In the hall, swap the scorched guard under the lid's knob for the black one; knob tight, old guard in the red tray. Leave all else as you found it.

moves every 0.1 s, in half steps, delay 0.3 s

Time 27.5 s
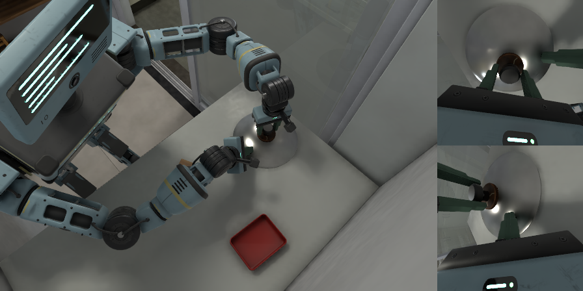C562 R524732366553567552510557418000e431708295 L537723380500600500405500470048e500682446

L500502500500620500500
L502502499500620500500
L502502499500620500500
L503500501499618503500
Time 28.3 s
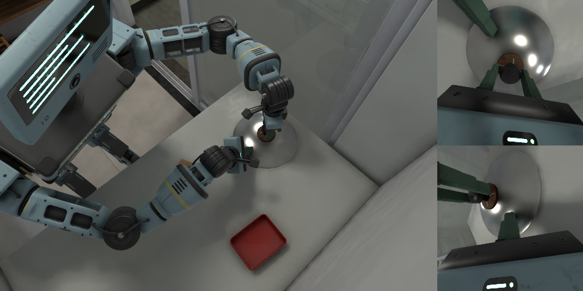C562 R524732366553567552510556418000e432708295 L537723380500600500503500600048e500681447

L500500500500524500500
hold
L503502501500500500500
hold
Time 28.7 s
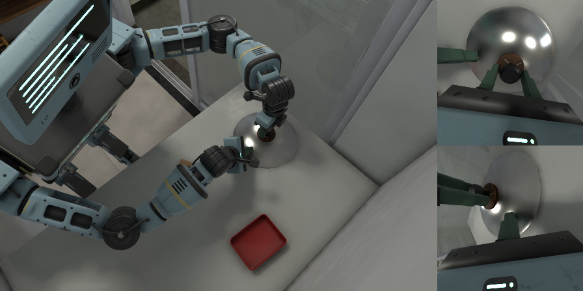C562 R524732366553567552510557418000e432708295 L537723380500600500567500574048e500680447

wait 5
L503502501
hold
hold
hold
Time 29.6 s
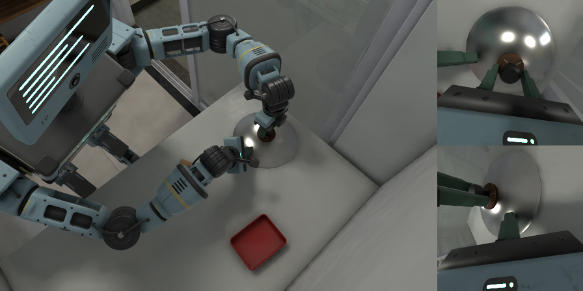C562 R524732366553567552510557418000e432708295 L537723380500600500570500571048e500680447

L499502498500478500480
L499502498500454500500
L500502500500424500500
L502500499500400500500
L502500499500388500500e500496500
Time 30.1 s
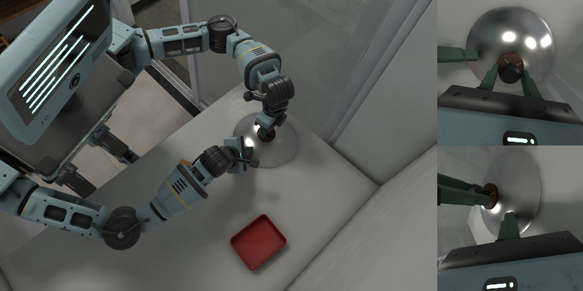C562 R524732366553567552510557418000e432708295 L537723380500600500562500579041e500681447

L502500499502386499500
L500500500502386499500
L500500500503388501500
L500500500503386501500
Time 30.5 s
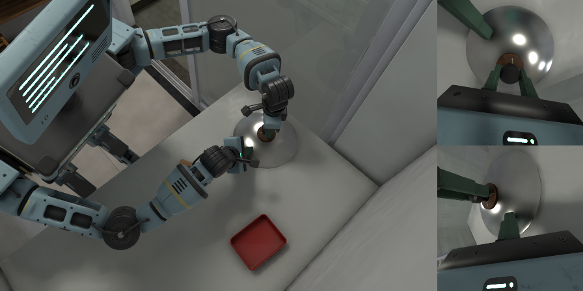C562 R524732366552567552510556418000e432708295 L537723380500600500492500600038e500681447

L500500500503386501500
L500500500503386501500
L500500500503386501500e502496495
L500500500503388501500
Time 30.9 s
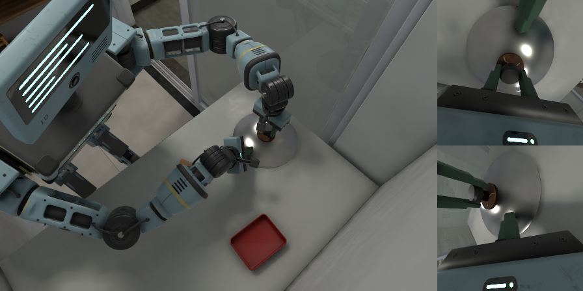C562 R524732366552567552510556418000e431708295 L537723380501600499420501560038e499682447

L500500500503388503500
L500500500503386503500
L502500499501386502500
L502500499501386502500
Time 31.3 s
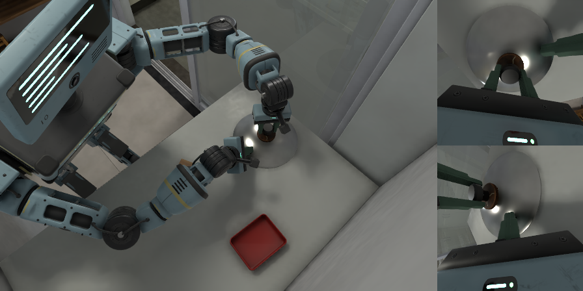C562 R524732366552567552510556418000e431708295 L537723380501600499402501480038e499682447

L502500499501388502500e501496497
L502500499501388502500
L502500499501386502500
L502500499501386502500
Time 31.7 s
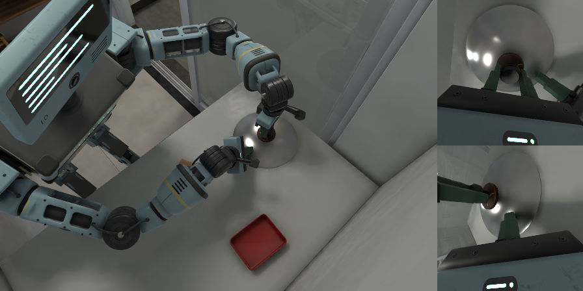C562 R524732366553567552510556418000e431708295 L537723380501600500451500413038e499683447

L502500499501386502500
L502500499501386502500
L502500499501388502500
L502500499501388502500e501498497
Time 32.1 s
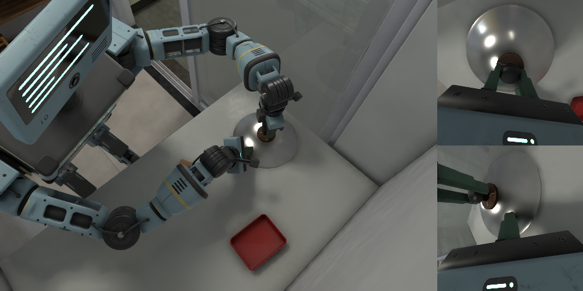C562 R524732366553567552510556418000e432708295 L537723380501600500522500403038e499683447

L502500499501384502500
L500500500501386502500
L500500500501426502500
L500500500501472502500
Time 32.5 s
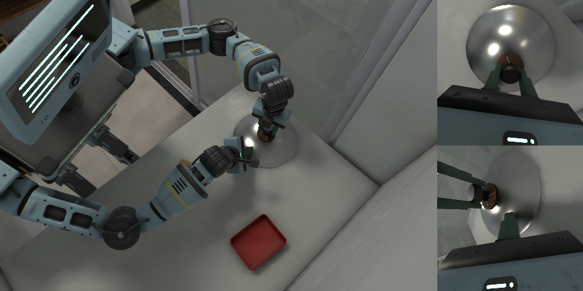C562 R524732366553567552510556418000e432708295 L537723380501600500593499462038e499684446

hold
hold
hold
hold
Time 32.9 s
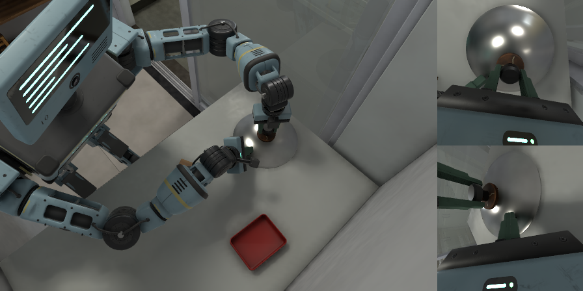C562 R524732366552567552510556418000e432708295 L537723380501600500600499506038e499684446

L500500500501522502510
L500500500501548502500
L502500499501576502500
L502502499501598502500
L502502499498612501500e501492502
L503502501498614501500
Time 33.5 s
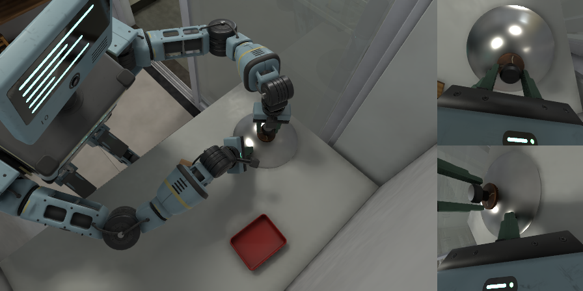C562 R524732366552567552510557418000e432708295 L537723380501600500600499494048e499684446

L501502502500614500500
L500500500500612500500
L500500500498614501500
L503502501498612501500
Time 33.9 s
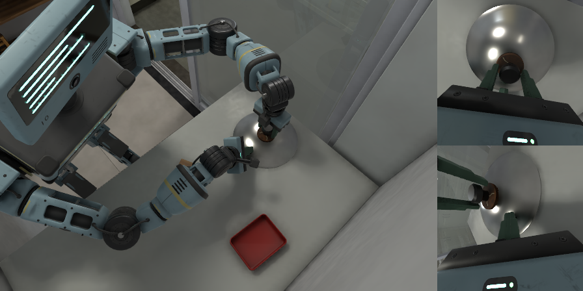C562 R524732366553567552510557418000e432708295 L537723380500600500562500421048e500683446

L503502501498612501500
L502502499500614500500e500492500
L502502499500612500500
L500500500498612501500
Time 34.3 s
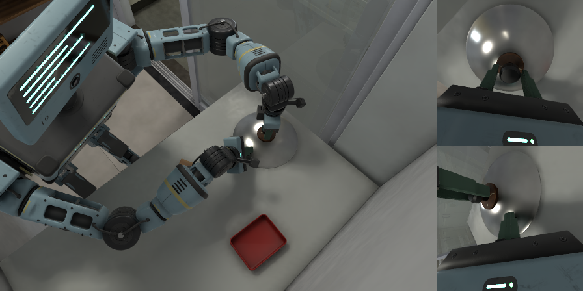C562 R524732366553567552510557418000e432708295 L537723380500600500492500400048e500683446

L501502502498614501500
L503502501498614501500
L502502499500612500500
L502500499500612500500
